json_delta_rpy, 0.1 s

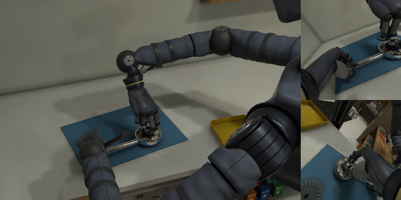R 500 22 63, 0 0 -100, -91 40 0, 28, tips 16 25 124, 24 68 125, 6 69 124, -10 43 56, -22 41 51. L 568 170 26, 7 -42 -91, -87 42 -26, 13, tips 15 -31 124, 21 -58 125, 3 -60 124, -12 -59 121, -28 -56 109. Base. Camera -128 863 926, 48 -65 -58, -80 -60 0

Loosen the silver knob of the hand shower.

{"right": {"rotation": {"roll": -0.1, "pitch": -0.1, "yaw": -11.2}, "grip": 0.33, "thumb": {"thumb_x": -0.1, "thumb_y": -1.1, "thumb_z": 0.0}, "index": {"index_x": 0.0, "index_y": 1.6, "index_z": 0.0}}, "left": {"grip": 0.00}, "base": {"forward": -0.3, "left": 0.0, "turn_left": 0.0}}
